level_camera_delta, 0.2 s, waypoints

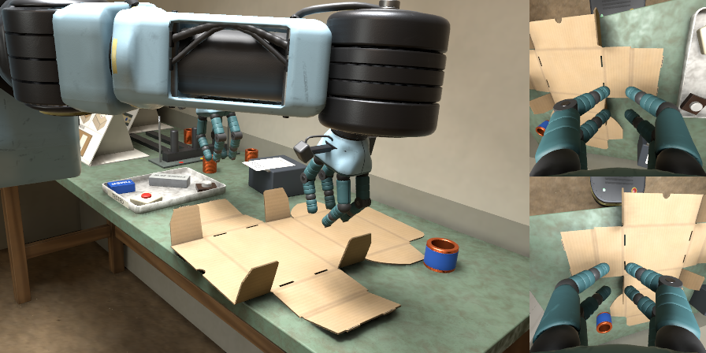R 114 296 734, -11 98 17, -55 -21 81, 20, tips 19 -18 131, 19 18 131, -19 17 131, -19 -18 131. L -81 295 1021, 12 98 -17, -55 21 81, 19, tips 18 18 131, 19 -18 131, -19 -18 131, -19 18 131. Base. Camera 454, 1 32 95, 100 -4 0

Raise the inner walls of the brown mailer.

R522531473501499501499t500501499i500501500m500500500r500501500 L483533522499499499501t500500500i500500500m500500500r500500500 B500500500
